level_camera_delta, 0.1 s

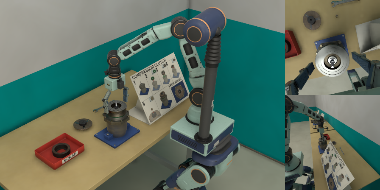R -131 1078 1652, 1 100 0, 65 0 76, 132. Base. Camera 1259, 0 52 85, 100 -1 0

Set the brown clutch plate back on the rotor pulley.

R498458500 B500500500
